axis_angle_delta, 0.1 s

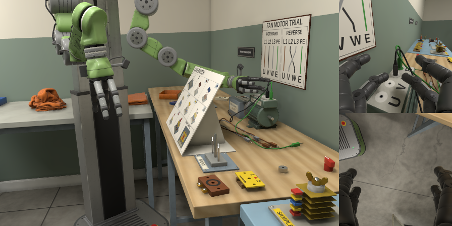R 554 -259 195, 8 6 -100, 98 -20 7, 126, tips 18 -74 147, 18 74 147, -18 74 147, -18 -74 147. L 540 467 174, 99 -13 -1, -13 -99 -3, 76, tips 19 41 146, 18 -51 147, -18 -20 146, -18 20 146. Base. Camera 1321 -586 381, -79 57 -24, 59 81 -4

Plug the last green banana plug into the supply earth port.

right position: 0.0 0.0 0.0; rotation: 0.81 -0.59 0.02 0.1; ring: 0.0 0.0 0.0
left position: -1.2 -0.1 0.6; rotation: 0.85 0.33 -0.40 8.7; gripper: 5.5; thumb: 0.0 -1.2 0.0; index: 0.0 1.2 0.0; middle: 0.0 0.0 0.0; ring: 0.0 0.0 0.0
base: 0.0 0.0 0.0
